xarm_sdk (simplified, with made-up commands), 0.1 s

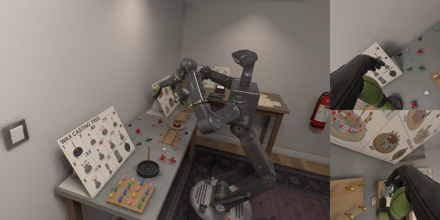R 445 -251 72, -34 -38 -86, 73 -68 1, 17, tips 17 24 107, 17 67 108, 6 45 63, -10 42 56, -22 42 51. L 427 390 360, 1 0 -100, -100 -1 -1, 96, tips 15 12 123, 21 -106 124, 4 -106 125, -13 -107 122, -28 -104 102. Base. Camera 125 1364 736, 27 -88 -40, -94 -33 7
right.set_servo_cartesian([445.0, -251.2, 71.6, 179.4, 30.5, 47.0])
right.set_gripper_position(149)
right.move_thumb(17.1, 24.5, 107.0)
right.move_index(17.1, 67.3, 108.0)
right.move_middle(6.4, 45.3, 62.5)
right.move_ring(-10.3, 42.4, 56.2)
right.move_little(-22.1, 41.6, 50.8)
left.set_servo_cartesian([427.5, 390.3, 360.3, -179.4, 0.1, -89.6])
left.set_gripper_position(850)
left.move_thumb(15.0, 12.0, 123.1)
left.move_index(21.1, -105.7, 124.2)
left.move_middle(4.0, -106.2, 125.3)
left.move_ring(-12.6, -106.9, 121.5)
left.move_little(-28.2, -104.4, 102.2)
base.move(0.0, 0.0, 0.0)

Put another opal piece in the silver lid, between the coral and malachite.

right.set_servo_cartesian([422.5, -305.4, 68.4, 179.5, 29.5, 33.9])
right.set_gripper_position(15)
right.move_thumb(17.0, 31.0, 103.9)
right.move_index(18.4, 58.4, 104.2)
right.move_middle(6.4, 45.1, 63.0)
right.move_ring(-10.5, 42.6, 56.0)
right.move_little(-21.8, 41.6, 50.7)
left.set_servo_cartesian([427.5, 390.7, 359.8, -179.4, 0.1, -89.6])
